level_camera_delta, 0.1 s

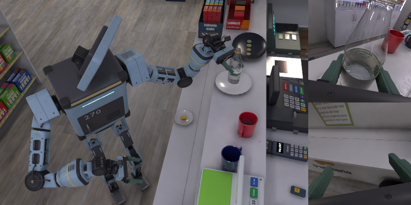R -211 1310 707, 84 53 13, 14 1 -99, 110. L 313 1020 1094, 51 31 -80, -84 0 -54, 56. Camera 1469, -8 75 66, 99 10 0

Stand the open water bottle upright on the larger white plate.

R500500500 L500502502500500500496
